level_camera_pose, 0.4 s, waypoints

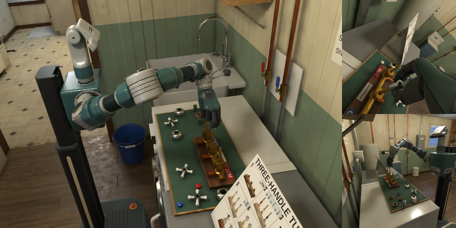R 125 685 956, 1 100 -5, 20 -5 -98, 14, tips 15 32 124, 23 60 125, 6 61 125, -10 43 56, -22 42 51. Base. Camera 903, -4 55 83, 100 6 0
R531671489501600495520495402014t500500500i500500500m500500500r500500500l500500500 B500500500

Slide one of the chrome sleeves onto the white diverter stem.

R531678489501600495520495402001t500515495i499493498m500494498r500499500l501499500
